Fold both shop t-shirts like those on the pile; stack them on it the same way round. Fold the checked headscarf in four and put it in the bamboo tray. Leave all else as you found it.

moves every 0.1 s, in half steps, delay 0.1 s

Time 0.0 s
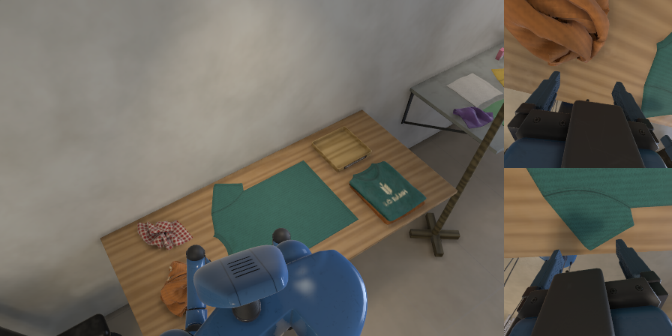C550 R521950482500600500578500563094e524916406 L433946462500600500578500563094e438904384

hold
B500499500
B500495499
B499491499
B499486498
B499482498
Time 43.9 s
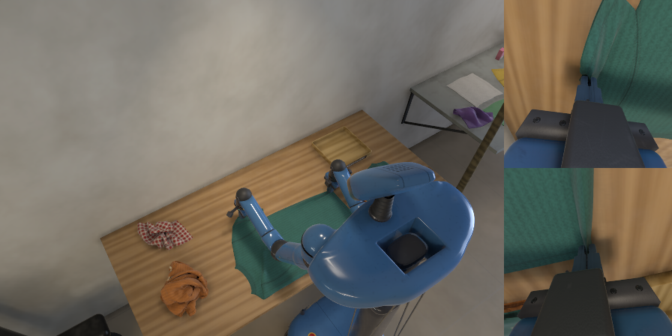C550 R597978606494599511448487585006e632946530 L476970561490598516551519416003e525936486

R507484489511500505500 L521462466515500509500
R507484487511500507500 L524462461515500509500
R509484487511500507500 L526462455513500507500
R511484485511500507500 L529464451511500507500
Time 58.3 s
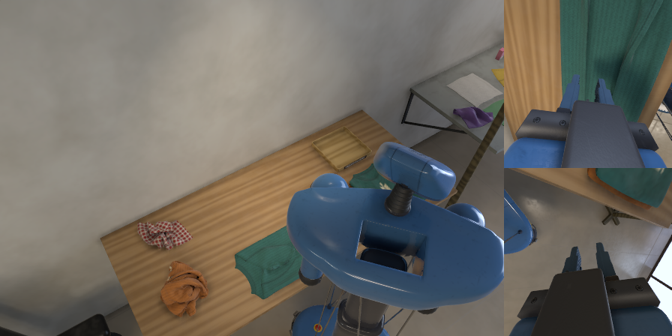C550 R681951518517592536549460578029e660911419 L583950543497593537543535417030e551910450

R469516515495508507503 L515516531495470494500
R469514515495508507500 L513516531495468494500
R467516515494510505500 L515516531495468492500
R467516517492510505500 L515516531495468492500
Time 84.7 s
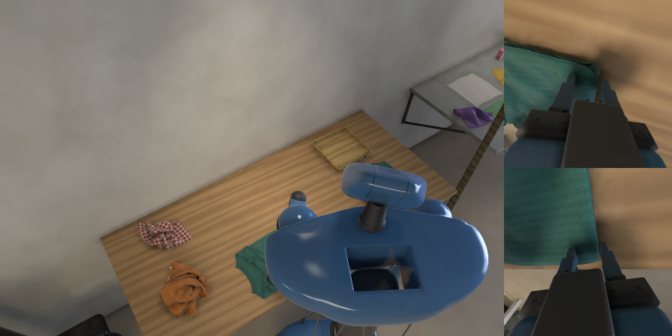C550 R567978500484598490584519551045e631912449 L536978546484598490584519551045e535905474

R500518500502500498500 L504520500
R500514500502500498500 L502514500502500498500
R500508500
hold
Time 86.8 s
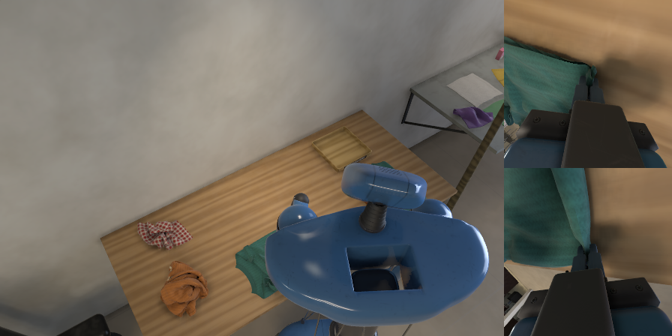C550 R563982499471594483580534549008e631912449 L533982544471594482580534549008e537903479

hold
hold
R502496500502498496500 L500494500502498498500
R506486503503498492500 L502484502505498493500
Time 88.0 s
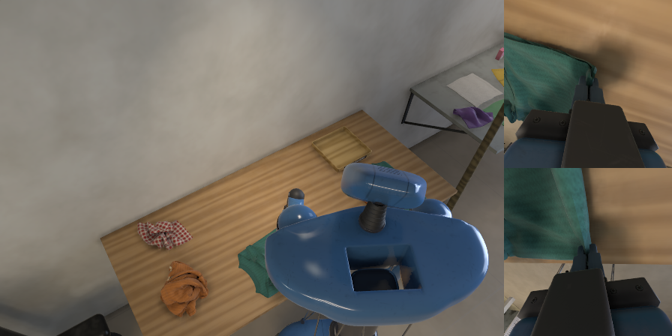C550 R567971502487599491581516557008e630912449 L535971546487599491581516556008e534906472

R517464510509494485500 L507464505509492485500
R517462512510492483500 L507462507511492485500
R517460514512490483500 L507460507513492485500
R520458518512490483500 L509458509513490485500
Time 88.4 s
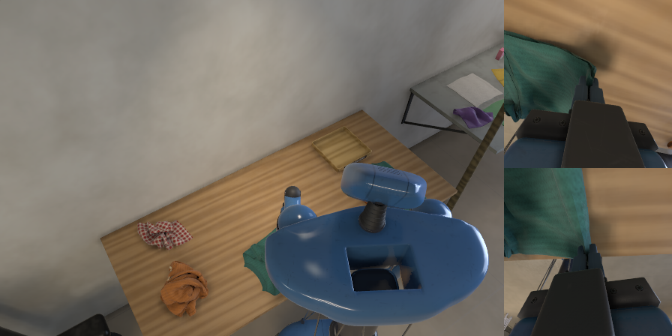C550 R571963504498600499579502562008e629912450 L536963547498600499579502562008e533908469

R522456520514490483500 L509456509514490483500
R526454522516490482500 L509454509516490482500
R528454523516488482500 L511454509516488482500
R529454525516486480500 L513452511516486482500
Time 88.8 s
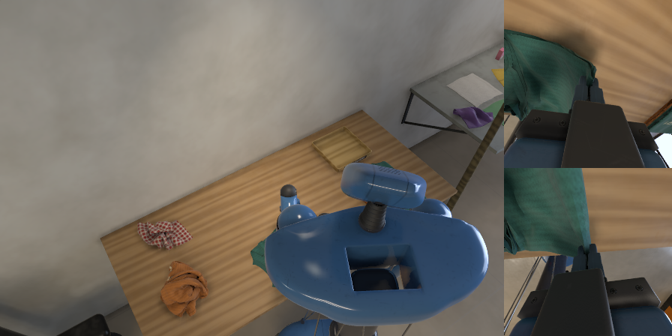C550 R576953509511599511573485567008e628912451 L538953549511599511573485567008e531909465

R533452529518486480500 L513452511518486480500
R535450533520484480500 L513450513520484480500
R535450535522484480500 L513450511520482482500
R535450535522484482500 L515450511522482482500
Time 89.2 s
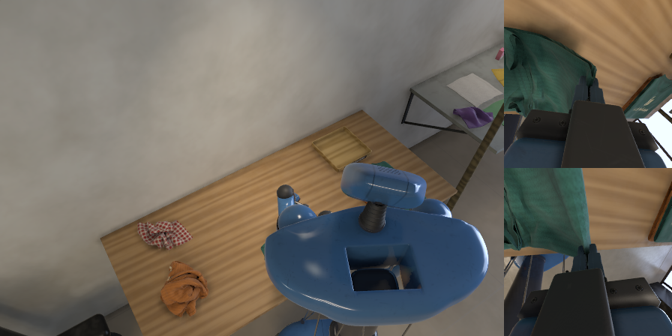C550 R584941517524593529559463571007e627912451 L542941552524593528559463572008e530910459

R536448537522482482500 L515448511522482482500
R536446539522482482500 L515446511523482484500
R534446539523482484500 L515446511523482486500
R534446539523482486500 L515446509523482486500
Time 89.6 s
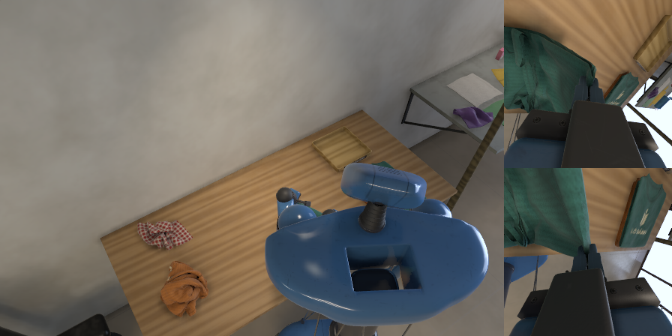C550 R591930524529585545546447571007e629912450 L545930554529585545546447571008e530911455

R532444539521482488500 L513446507521482488500
R528444538521482488500 L513444507521482490500
R526442536521482490500 L511442507519482490500
R524442536519482492500 L511442505519482490500
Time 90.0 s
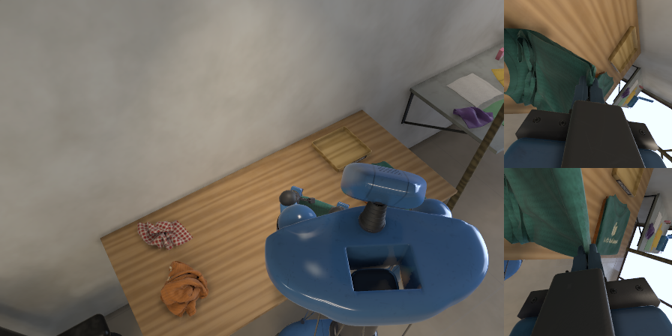C550 R597918533528574561531432567007e631912448 L547918556528574562531432567008e531912449

R523444534519482492500 L511444505517482492500
R521446532517484492500 L510446503518484494500
R519446532518484494500 L508446503518484494500
R517446533516484494500 L508448503516484494500
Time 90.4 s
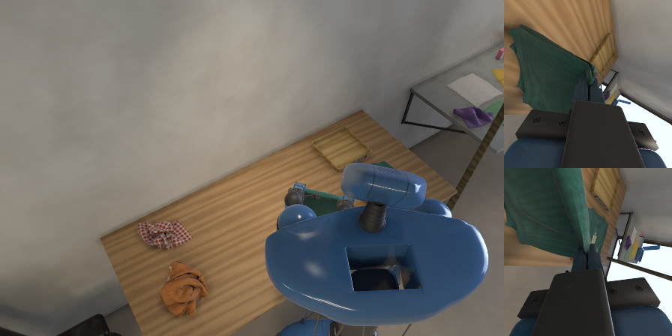C550 R602906541523564574519423561007e633912447 L550906557523563574519422560008e531912447

R515448529514486495500 L508448503514484497500
R515450529514486497500 L508450501514486497500
R513454527514486499500 L506454501514486497500
R510458525512488499500 L506458501512486497500
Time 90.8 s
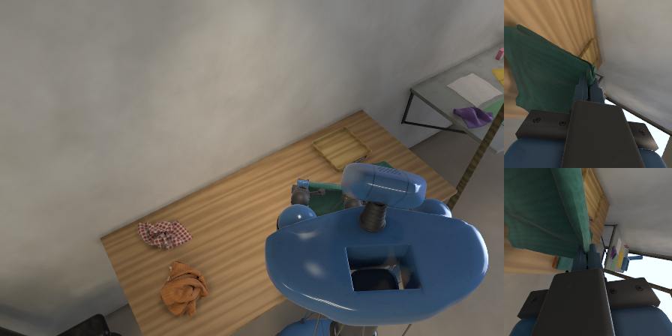C550 R606895547515555582510417554007e633912448 L551895557516555582510416554007e532912447

R510460523512488497500 L506460501510488499500
R510462521510488497500 L506462499510490499500
R508462519510490499500 L506464499508490499500
R506466518508490499500 L504466502508490499500
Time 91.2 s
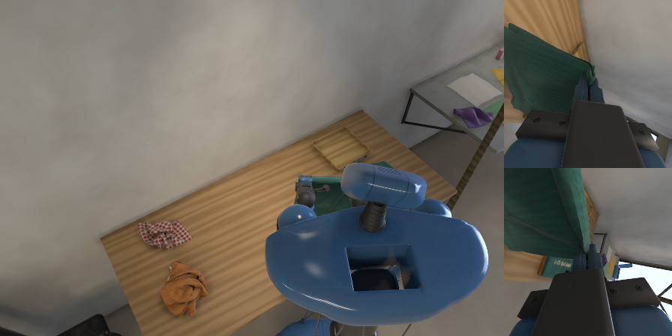C550 R608886552508549587504413548007e633912451 L553886557509548587505412548007e533912449

R506470518508490499500 L504468502508490499500
R506470516506492499500 L504470500506490499500
R506470516506492499500 L504472500506492499500
R506472516506492499500 L504474500506492499500
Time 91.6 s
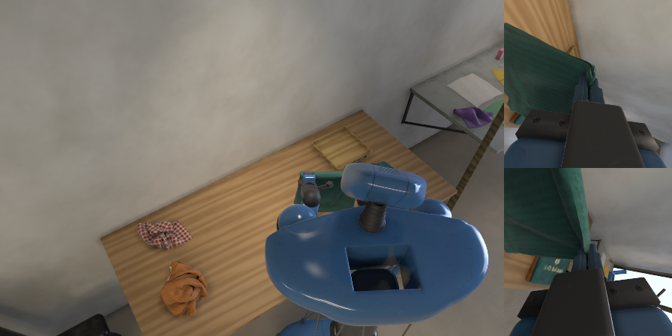C550 R609879557502544590501410544007e632912455 L554879558502543590501410543007e536912453

R503474514506494499500 L504474498506492499500
R503476512506494499500 L504476500506494499500
R503486506 L502484500504496500500
hold
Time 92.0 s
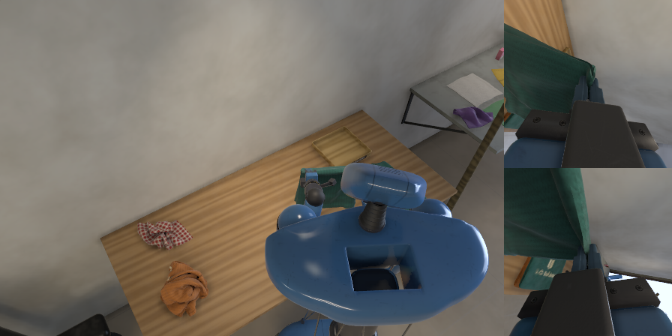C550 R610875559498541591499409541007e631911458 L555875558498540591499408540007e537911455

R500498498502500500500
hold
hold
hold
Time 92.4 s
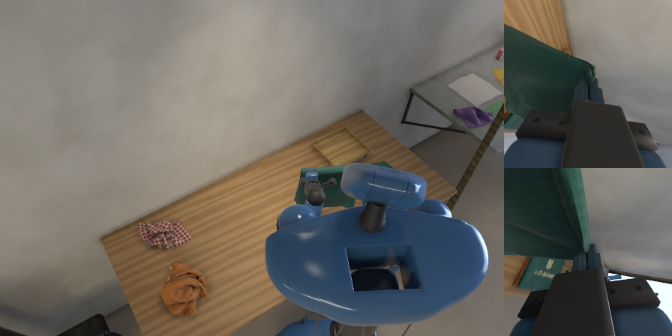C550 R610874559498540591499408540007e631911457 L555874558498540592499408540007e537911455

hold
hold
hold
hold
hold
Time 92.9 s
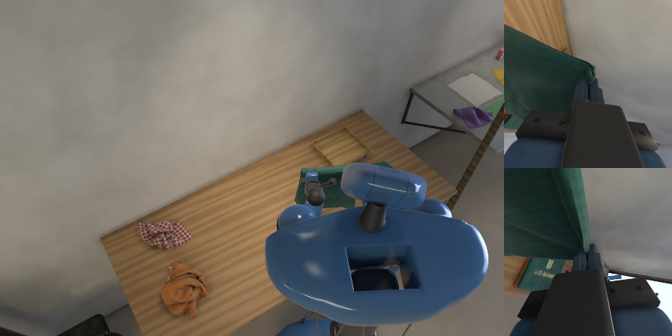C550 R610874559498540591499409540007e632911457 L555874558498540592499408540007e537911455

hold
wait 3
B500498500
B500495502
B501490504
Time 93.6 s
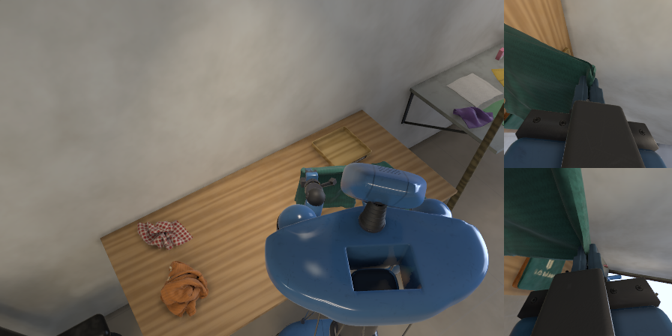C550 R610874559498540591499409540007e632911457 L555874558498540592499408540007e538911455

B501485506
B501480508
B501476510
B501471512
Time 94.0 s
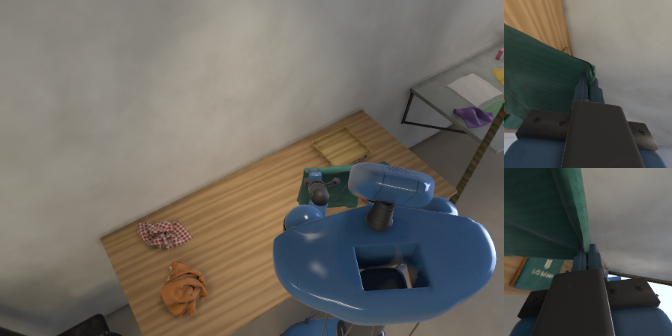C550 R614874560496540591498409540007e637911459 L559874558496540591498408540007e543911455

B501467514
B502463516
B502459517
B502455518
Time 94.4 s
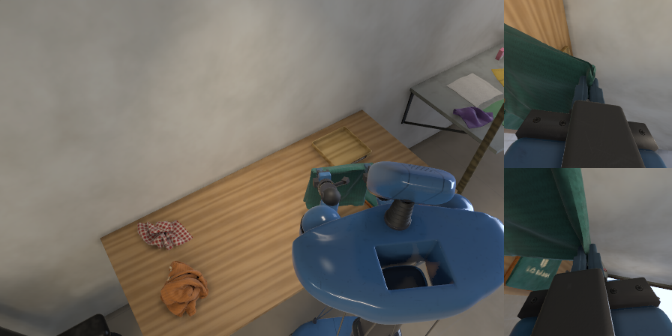C550 R623874562492540591496408540007e650911462 L568874557492540591496408540007e556911454

B502452520
B503449521
B503446522
B503444523
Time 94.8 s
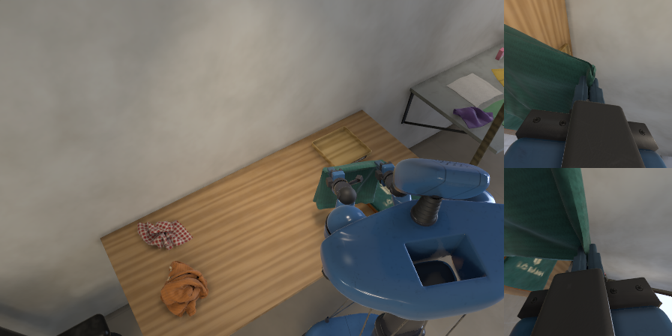C550 R636874567486540590494408540007e668911468 L582874558486540591494408540007e575911454

B503441524
B503439525
B503438526
B504438526
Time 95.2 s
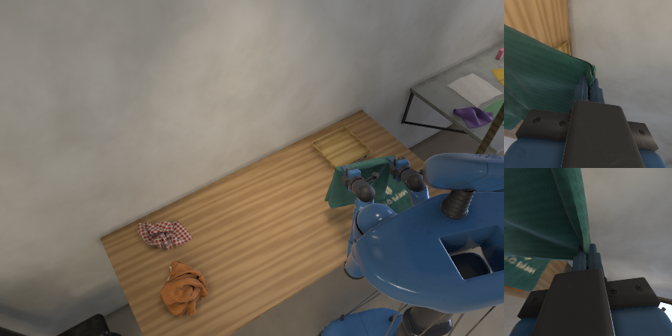C550 R651874572479540589491408539007e690911476 L597874560479540589491408539007e598911456

B504437526
B504437526
B503437526
B503437526
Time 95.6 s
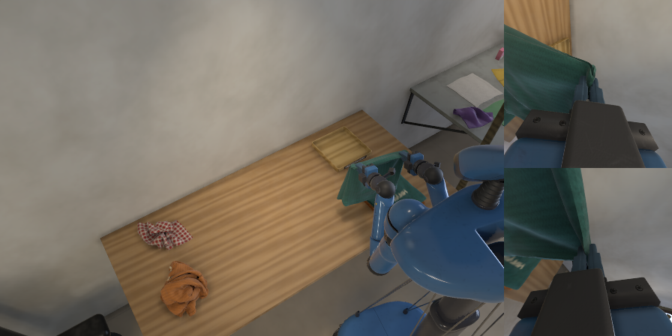C550 R666874580472540587488408538007e713911487 L614874563472540587488408538007e623911459

B503438526
B504440525
B504442524
B503443524
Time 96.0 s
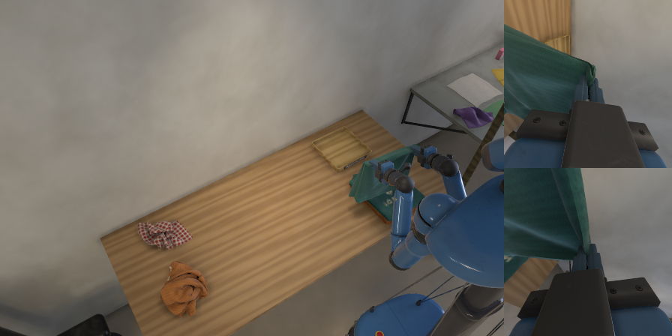C550 R683874590464540584484408537007e740911503 L632874568464540584485408537007e653911466

B503446523
B503449521
B502452520
B502455519
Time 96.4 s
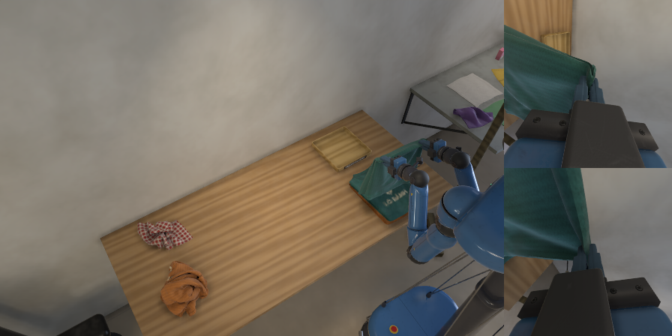C550 R692874597460540582482408536007e753911512 L643874573460540582482408536007e668911471

B502458517
B502462515
B501466514
B501471512
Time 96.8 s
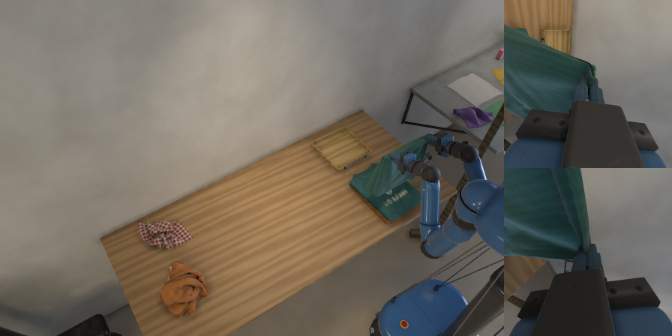C550 R701874604455540580480408535007e766911523 L653874577455540580481408535007e684911477

B501476510
B501481508
B500485506
B500489505
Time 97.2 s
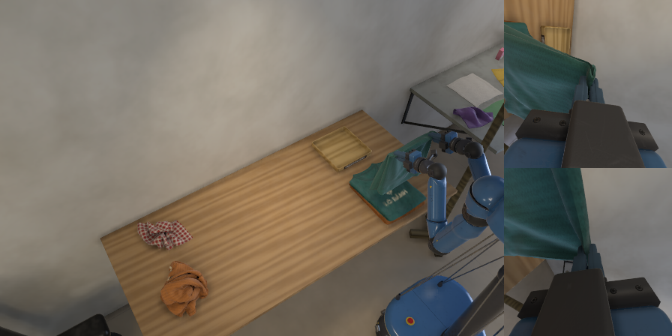C550 R706874608453540579479408535007e774911529 L659874580453540579480408535007e693911481

B500494503
hold
hold
hold
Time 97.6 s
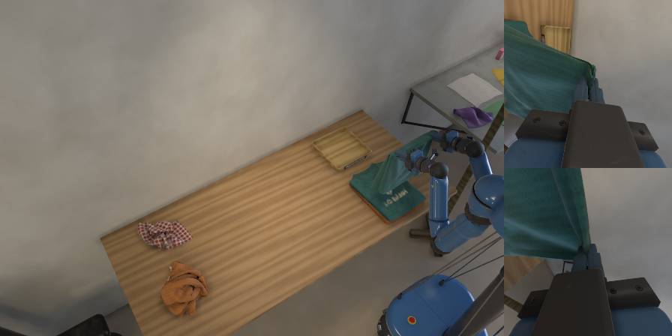C550 R707874609453540578479408534007e776911531 L660874580452540578479408534007e695911482

hold
R495500511 L495500511
R488500523 L488500521
R481500530502500502500 L481500528502500500500
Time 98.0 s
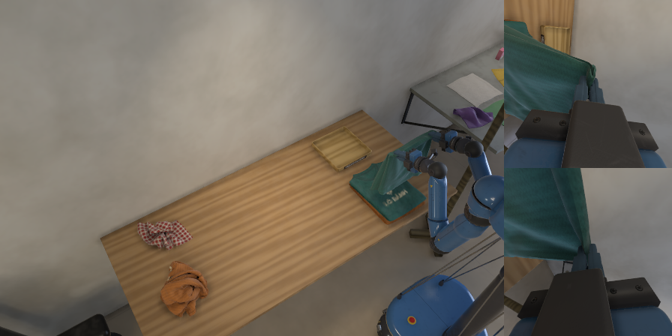C550 R705874610453540578479408534007e775911532 L658875581453540578479408534007e695911483

R475500533 L475500533
R472500539502500500500 L471500537502498502500
R468498543504500500500 L468498543504498502500
R465500550504498502500 L465500550
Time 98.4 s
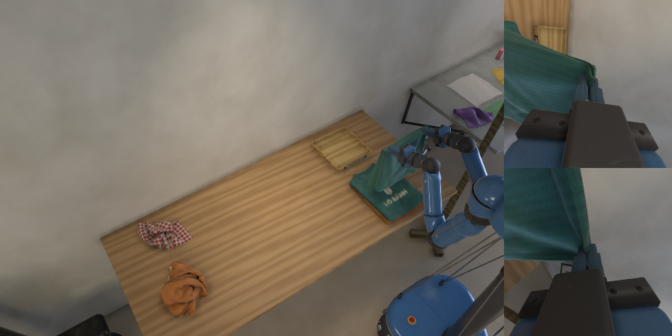C550 R700875618452539579480408533007e771910536 L653875589452539579480408533007e693910488

R461500556 L461500556504500502500
R458500562504500502500 L456500563
R454500567504500502500 L454500565504500502500
R452500567504500502500 L452500565504500502500
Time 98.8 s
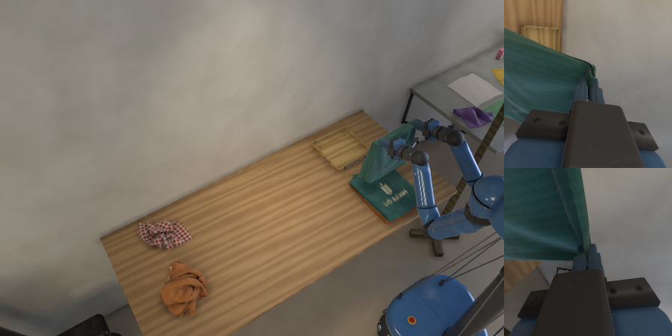C550 R689875633451536580481407531007e763905545 L642875604451536580481407531007e688905499

R452500565504500502500 L452500565504500504500
R454500563504500504500 L456500563
R459500558 L459500558504500502500
R465500552504498502500 L465498550
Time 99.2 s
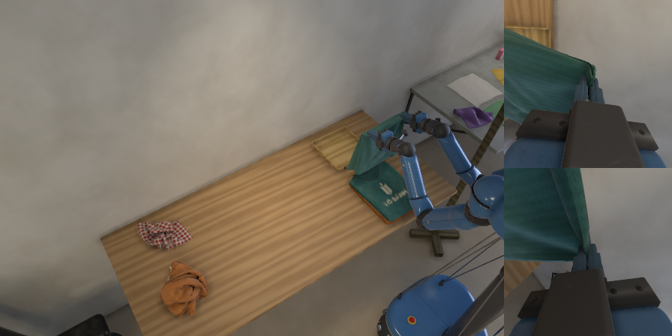C550 R680875646451534580482406529007e757901552 L633875617451534580482406529007e684901506

R468498545 L468498545504498502500
R472498539502500502500 L474500539
R477498532502500502500 L477500532502500502500
R481498528 L480498526
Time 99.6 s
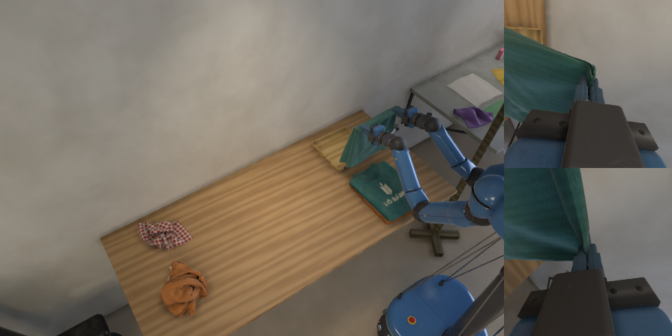C550 R673876656450532580483405527007e752896558 L626876627450532580483405527007e680896513

R484498522502500500500 L484498522
R491498513 L491498511
L498498502502500500500
hold
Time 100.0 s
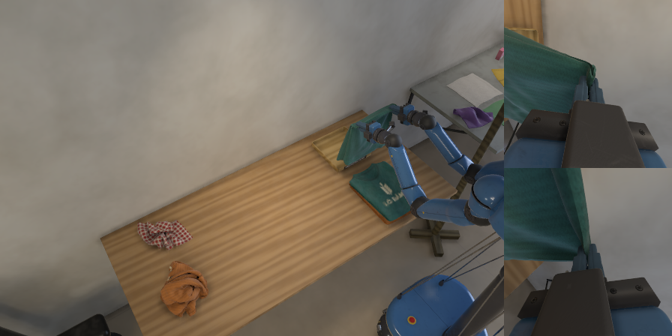C550 R670876660450532581483405527007e750892561 L623876631450531581483405527007e678894517

L502498498
hold
hold
hold
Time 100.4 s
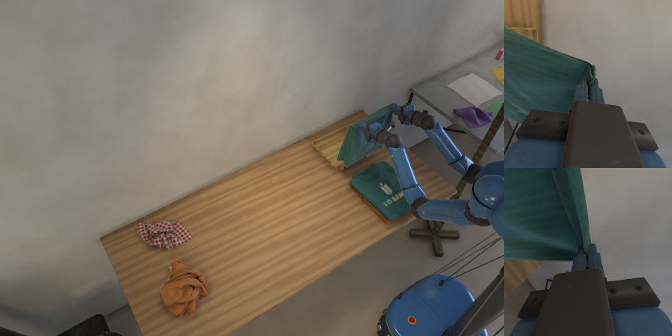C550 R670876660450531581483405527007e750892561 L623876631450531581483405526007e678894517

hold
L502496498
L502496498
hold
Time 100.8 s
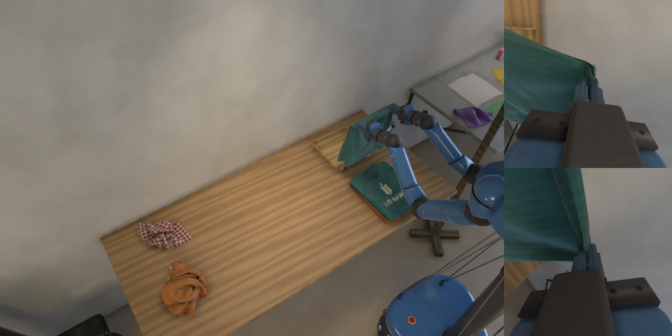C550 R670876660450532581483405527007e750892561 L623876631450531581483405526007e678894517

hold
hold
hold
hold
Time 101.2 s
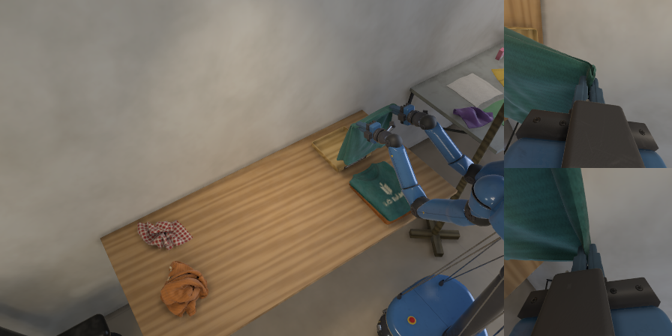C550 R670876660450532581483405527007e750892561 L623876631450531581483405526007e678894517

hold
hold
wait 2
L500500498
R502508498e502512498 L500510498e500510500
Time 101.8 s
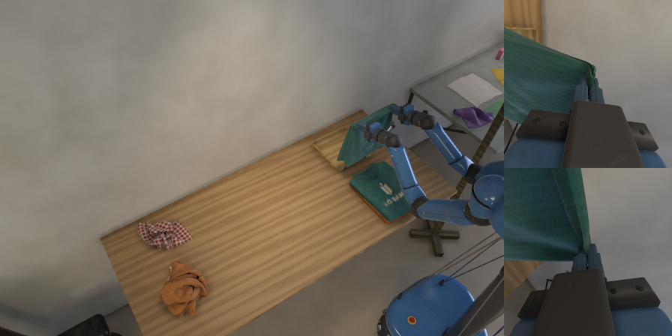C550 R670876660450532581483405527007e750892561 L623876631450531581483405526007e678894517

R502524498e502528498 L500524500e500526500
R500538500e500540498 L500538500e500538500
R500542502e500542500 L500542500e500542500
R500538500e500542500 L500538500e500542500
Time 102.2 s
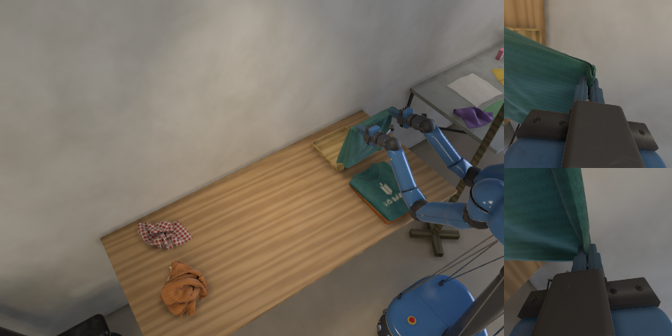C550 R670882660450532581483405527007e750898561 L623882631450531581483405526007e678899516

R500526498e500532500 L500524500e500530502
R500508498502500502500 L502508498
hold
hold
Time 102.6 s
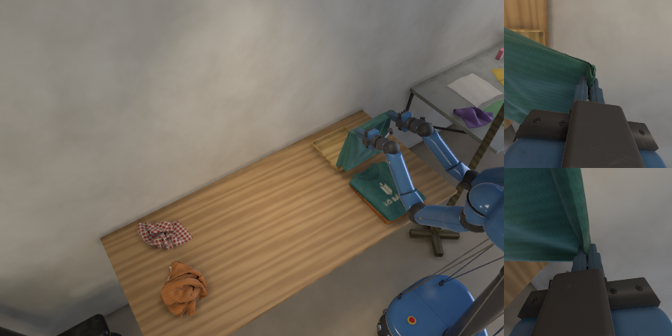C550 R670887660450531581484405526007e750904561 L623887631450531581483405526007e678905517

hold
hold
hold
R505508493500500498500 L503506494
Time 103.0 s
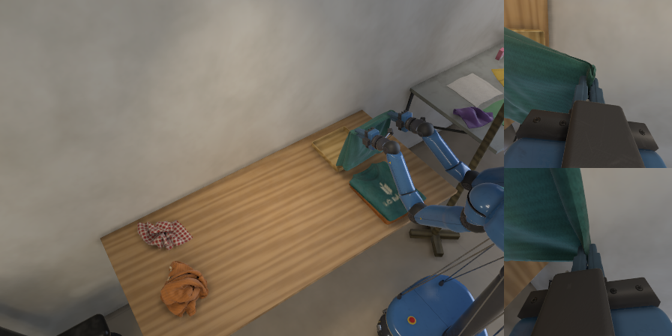C550 R670887660450531581484405526007e750904561 L623887631450531581483405526007e678905516

R511514487 L509514487500500500500
R514518483 L512518483
R514518483498500500500 L514518481498500498500
R514520483498500498500 L514520481
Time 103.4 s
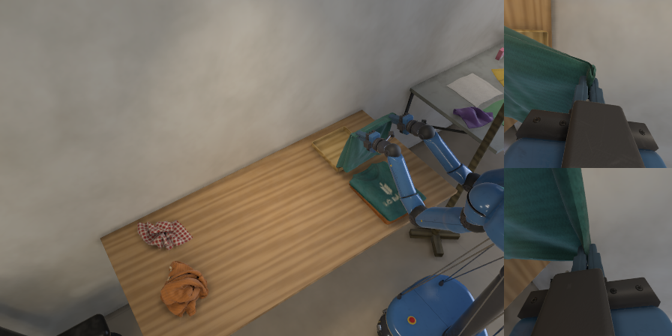C550 R672890657450532581483405527007e752906559 L625890628450532581483405527007e679907514

R514522483 L514522481
R516526478498500498500 L514526481
R516528476 L516526478498498498500
R518530474498500498500 L518530474
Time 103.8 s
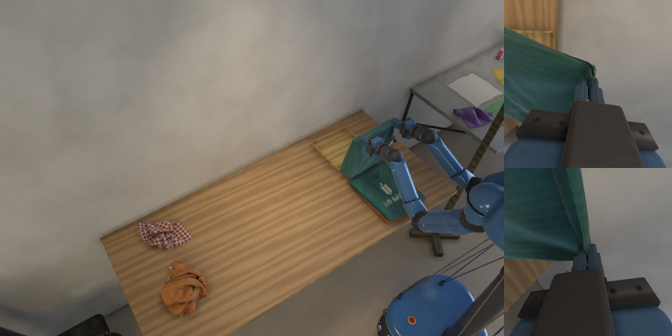C550 R675896653450534580482406529007e755910555 L629896624450533580482406528007e682910509

R519530472 L519532470498500498500
R521534468498500498500 L519534468
R521538464 L521538466498500500500
R522542462498500498500 L522542462498500498500
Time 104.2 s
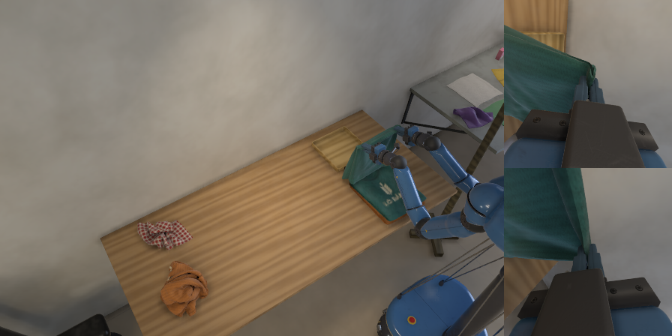C550 R680903646451536579481407530007e760914550 L633903617451535579481406530007e685915503

R526544461 L524542459
R528546459498500498500 L526546457498500498500
R528548457 L528548457
R528550455498500498500 L528550455498500498500
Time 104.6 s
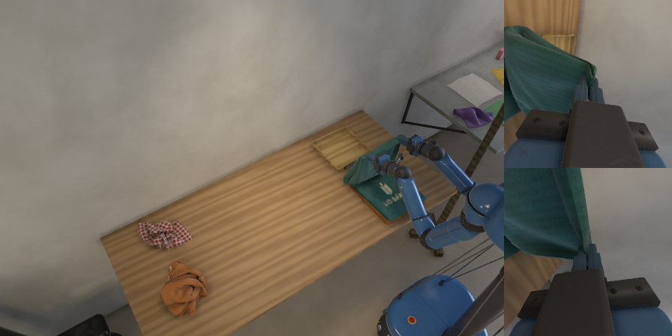C550 R685913637451538579480407532007e768919541 L638913608451537579481407532007e689919492

R530552453 L530552453
R530552453498500498500 L529552451498498498500
R530554453 L529554451
R529554451498500498500 L530554453498500498500
